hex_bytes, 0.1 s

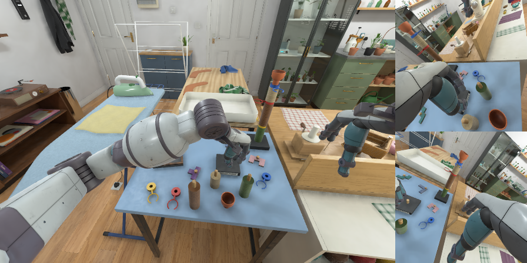R 391 318 320, 0 100 0, 31 0 95, 119, tips 21 -14 152, 30 130 154, 6 130 155. L 137 450 400, 0 100 -1, -78 -1 -62, 22, tips 22 -36 152, 33 -79 154, 9 -79 154. Head 18 38. Camera 1389, 0 61 79, 100 0 0

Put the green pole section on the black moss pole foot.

8008008008008008000008008008008008008008008008008C679A83E7FA7FC84DE6B7FA81680D8007EA809800800800800800
